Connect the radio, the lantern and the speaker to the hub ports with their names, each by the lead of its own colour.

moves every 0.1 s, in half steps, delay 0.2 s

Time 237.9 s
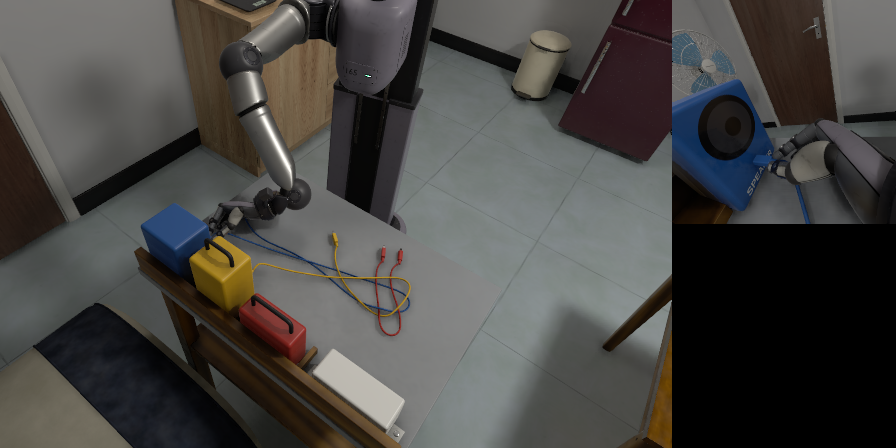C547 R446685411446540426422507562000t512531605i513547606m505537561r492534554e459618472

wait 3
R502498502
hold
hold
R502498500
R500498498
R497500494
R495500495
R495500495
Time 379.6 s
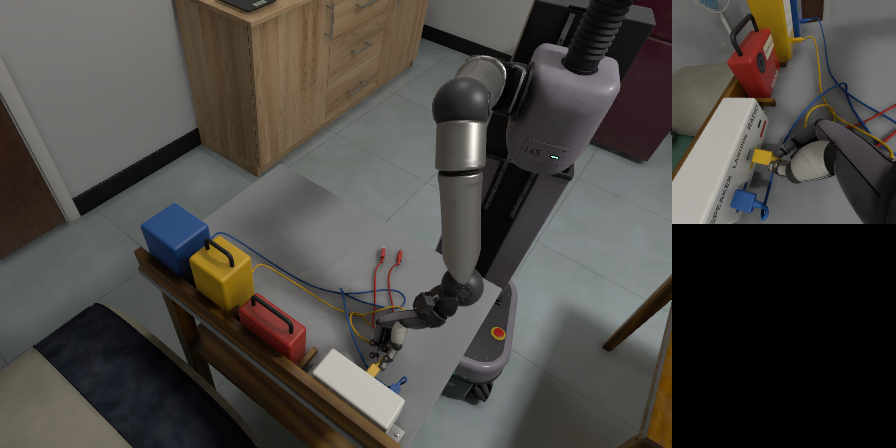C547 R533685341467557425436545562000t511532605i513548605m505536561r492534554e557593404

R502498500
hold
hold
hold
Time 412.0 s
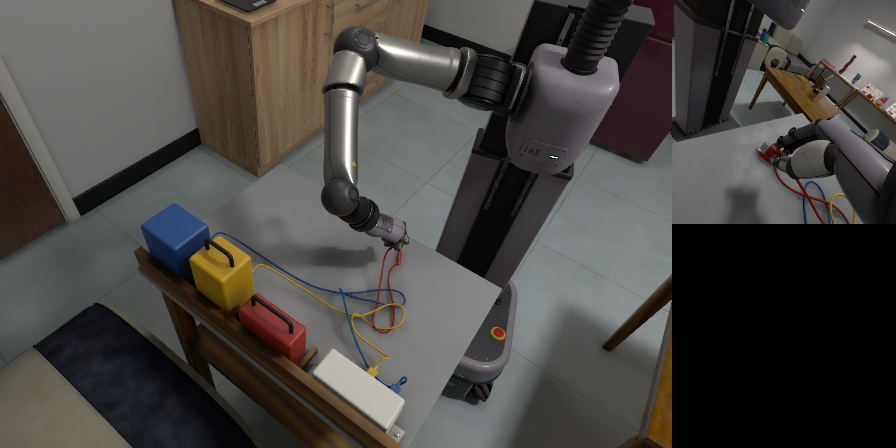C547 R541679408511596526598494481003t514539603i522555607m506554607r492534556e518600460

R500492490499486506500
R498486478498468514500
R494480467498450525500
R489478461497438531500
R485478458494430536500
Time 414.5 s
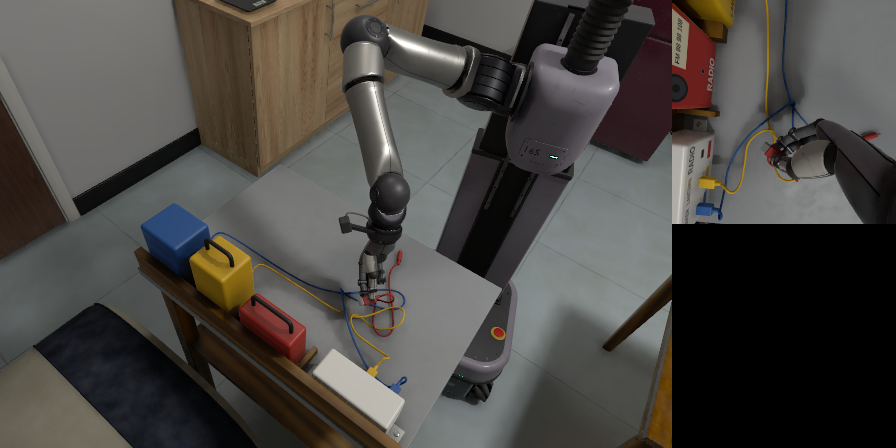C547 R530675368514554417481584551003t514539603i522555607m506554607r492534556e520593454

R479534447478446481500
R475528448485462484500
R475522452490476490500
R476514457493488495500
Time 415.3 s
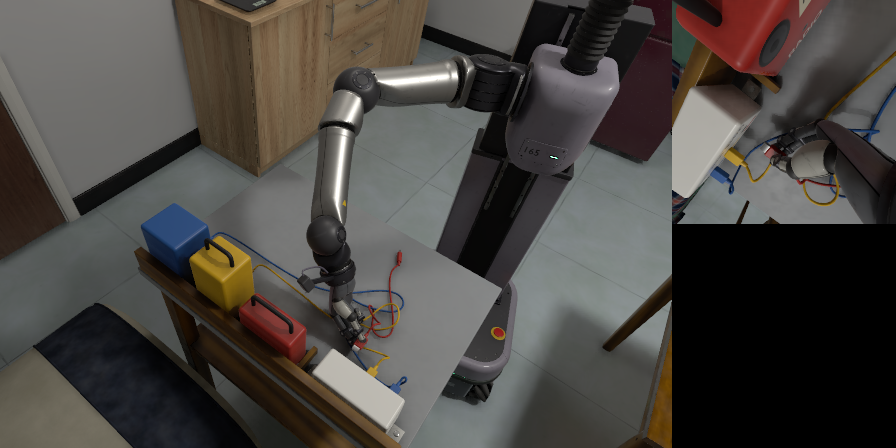C547 R525683351561532427477595523003t514539603i522555607m506554607r492534556e519613444

hold
hold
hold
R497498492504502499500
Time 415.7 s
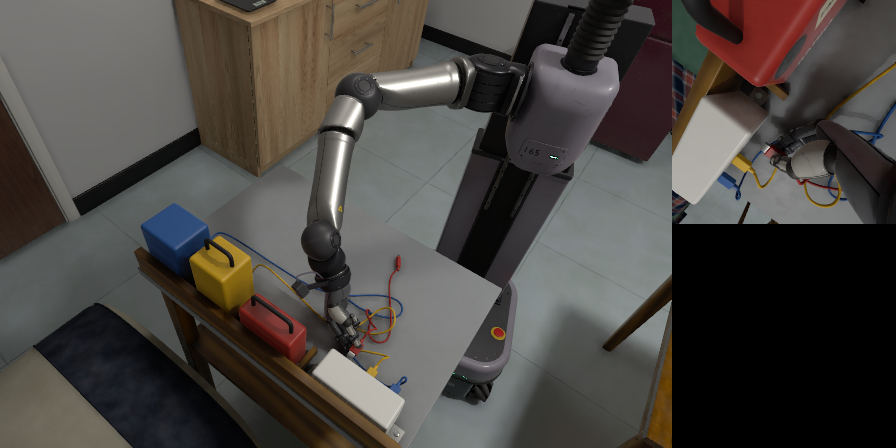C547 R523683349561532427477595522003t514539603i522555607m506554607r492534556e520614442

R494498487506502499500
R491500483506502499500
R491500485
R494498489502500500500
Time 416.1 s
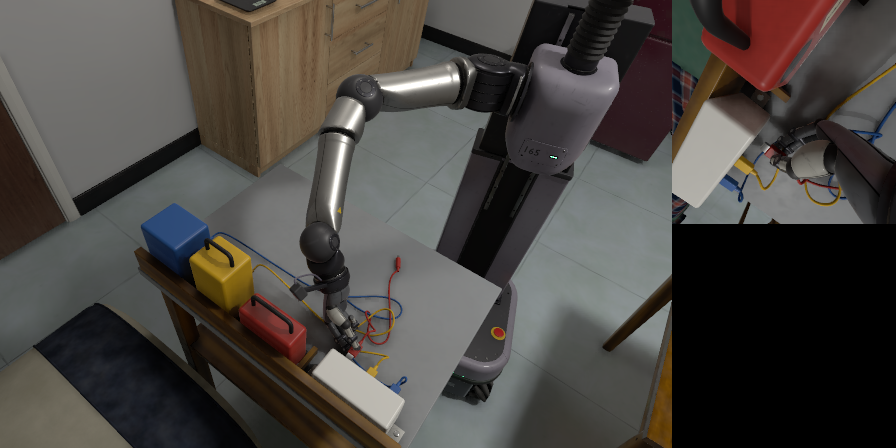C547 R522683348560533427478594525003t514539603i522555607m506554607r492534556e520614441

R495496493
hold
R502498498
hold
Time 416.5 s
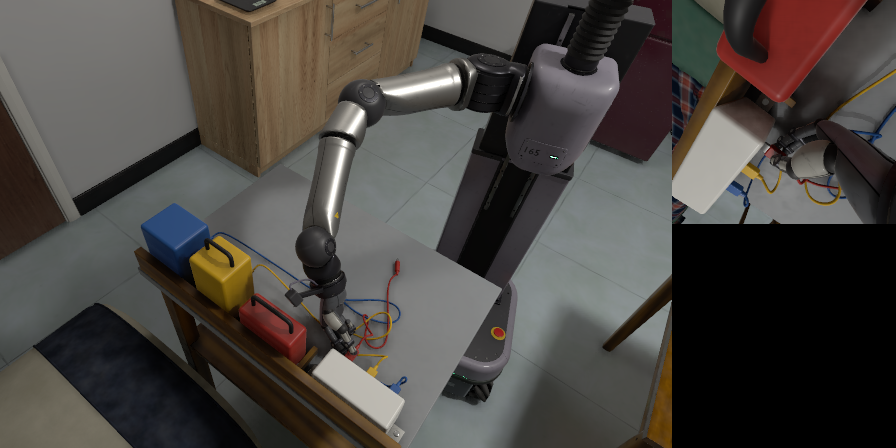C547 R521683346560534428478594526003t514539603i522555607m506554607r492534556e521615438

hold
hold
R500498500
R498498500
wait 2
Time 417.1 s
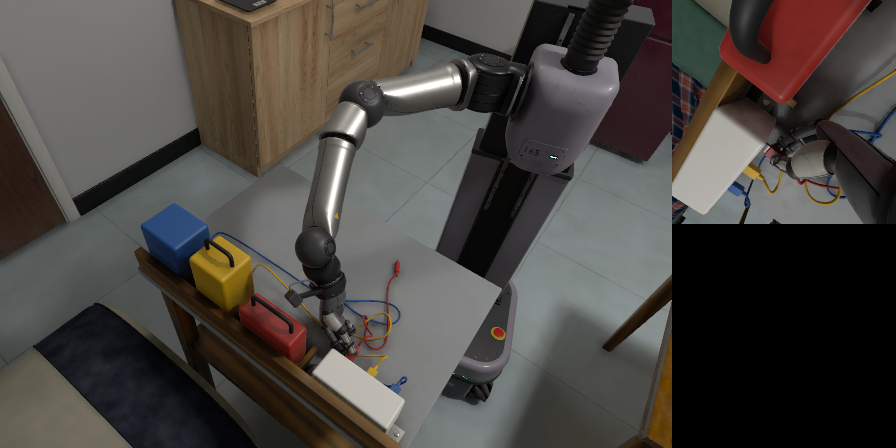C547 R521683346560534428478594526003t514539603i522555607m506554607r492534556e521615437

R500498500
R500498498
hold
hold
R502498500
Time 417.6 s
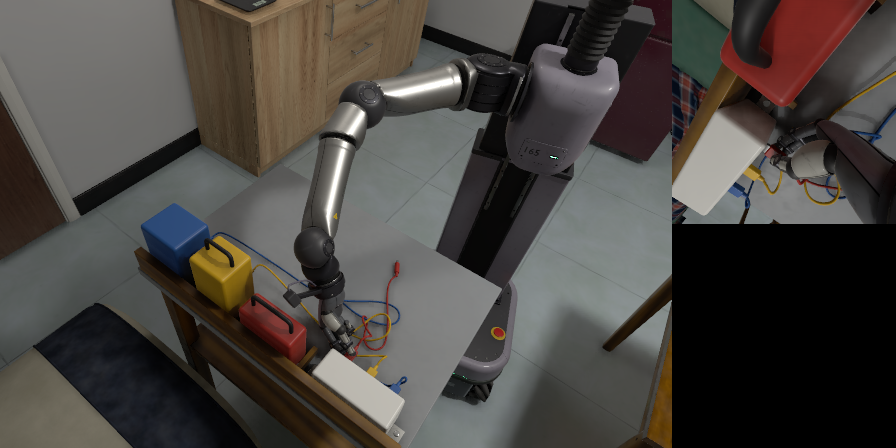C547 R520683346560534428478594526003t514539603i522555607m506554607r492534556e521615437

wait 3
R502498500498500498500
hold
hold
R502498500500500498500
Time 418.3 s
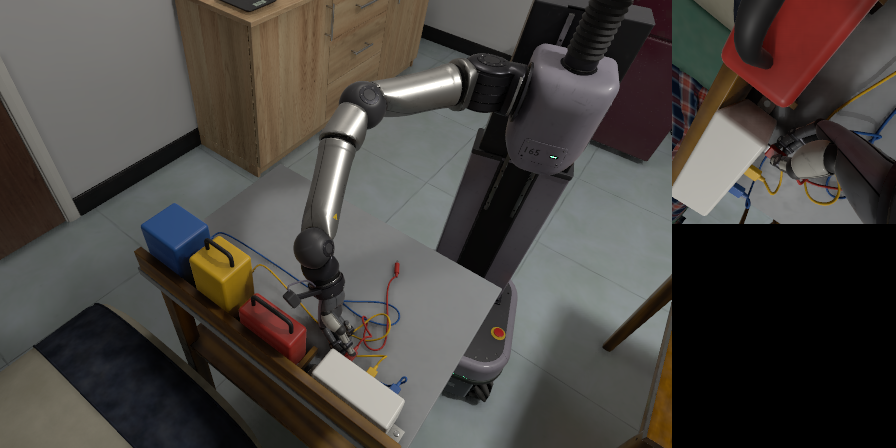C547 R520683345561534428478594526003t514539603i522555607m506554607r492534556e522616437

hold
R502498498
hold
hold
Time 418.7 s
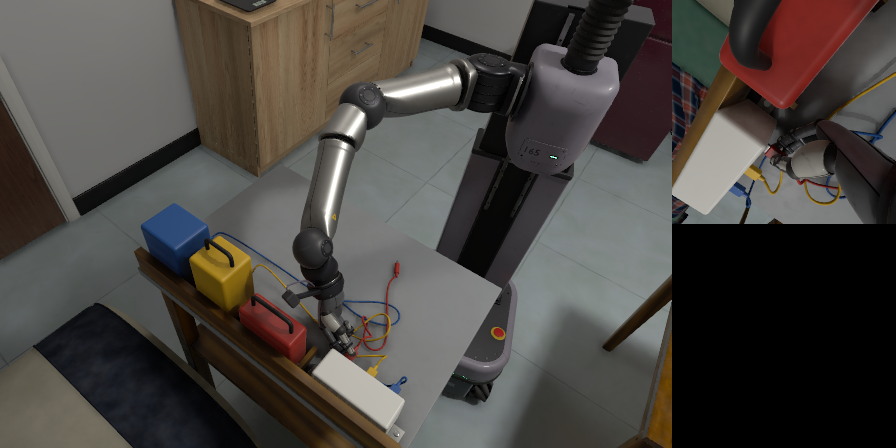C547 R520684345561532428480595525003t514539603i522555607m506555607r492534556e522616437

hold
hold
R502498500
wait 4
R502498498
hold
R501498496
hold
hold
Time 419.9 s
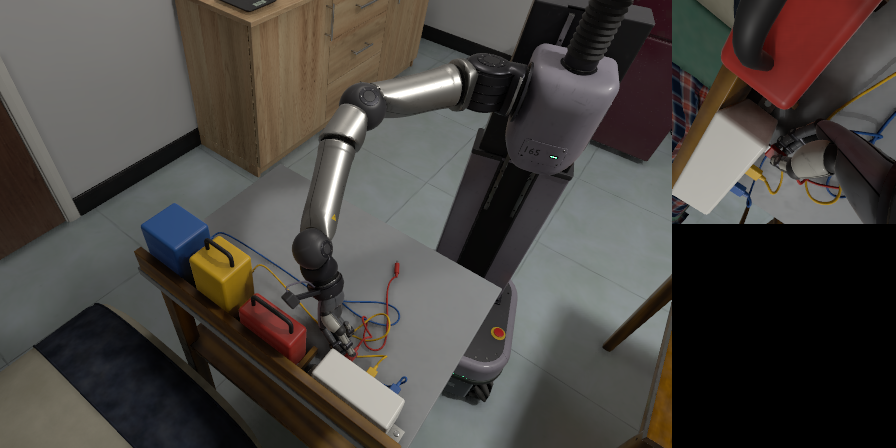C547 R520683345561532428480595525003t514539603i522555607m506555607r492534556e522616437

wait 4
R500498500500498502500
hold
R500498498503498506500
hold
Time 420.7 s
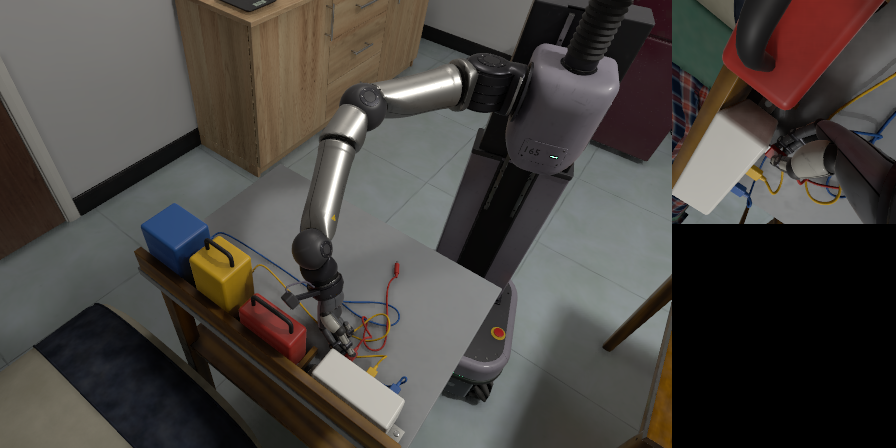C547 R520683345561533428479595525003t514539603i521555607m506555607r492534556e522616436

hold
R499498496
R499498496498500498500
R497500496495500495500
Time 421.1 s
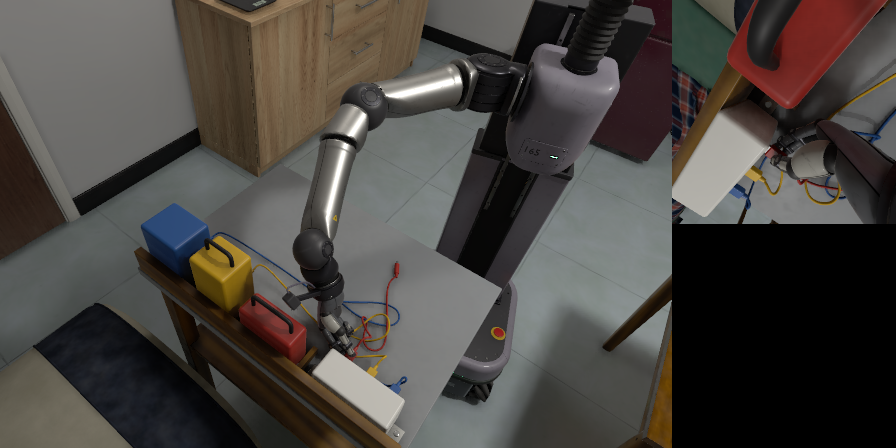C547 R520684345561535429478594527003t513539603i521555607m506555607r492534556e522616436

R497500496493500495500
R497498496495500497500
R499498496500500502500
R499496496503500506500
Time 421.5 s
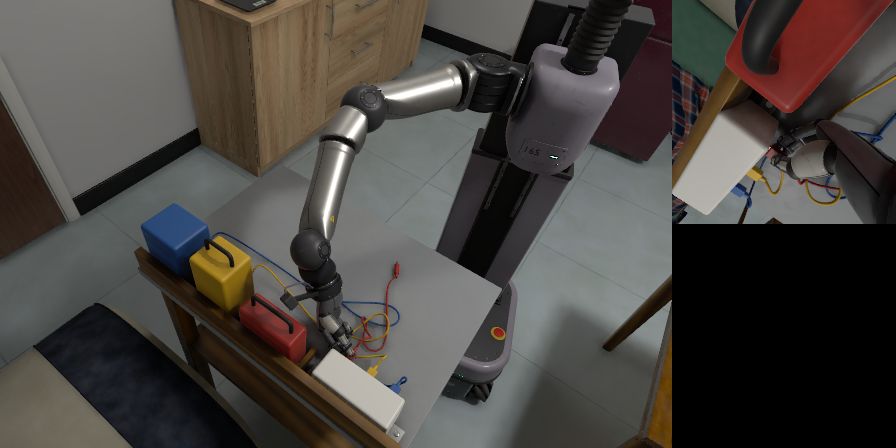C547 R520684345562532428480595524003t513539603i521555607m506555607r492534556e522617436

hold
R499498496
hold
hold
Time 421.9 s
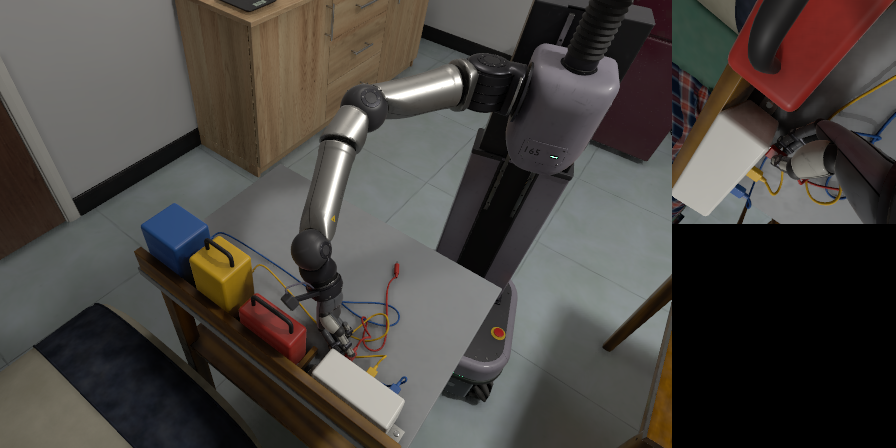C547 R520684345562534429478594526003t513539603i521555607m506555607r492534556e522616436

hold
R502498498
hold
R502498500
hold
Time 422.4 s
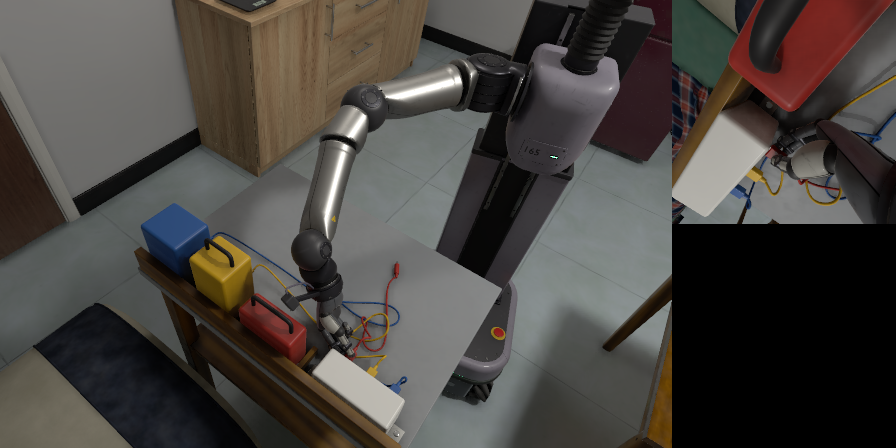C547 R520684345562534429478594526003t513539603i521555607m506555607r492534556e522616435

R502498500
R502498502
hold
hold
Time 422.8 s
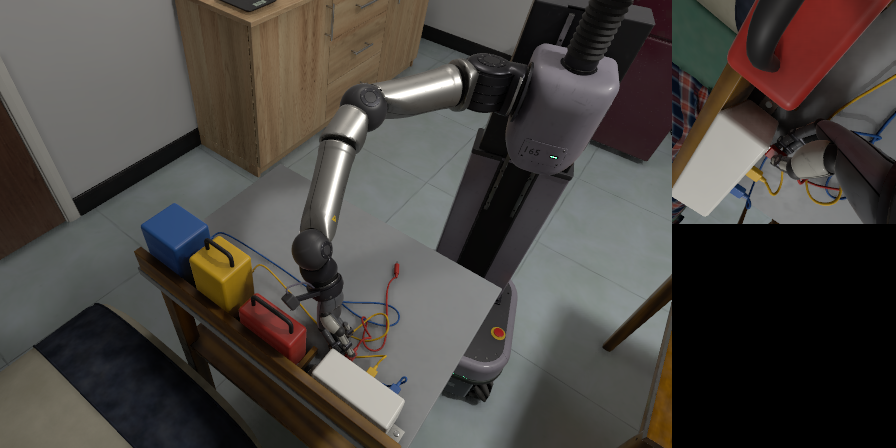C547 R520684345561534429478594526003t513539603i521555607m506555607r492534556e522616436

hold
hold
R502498502500502500500
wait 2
R502498500500502500500
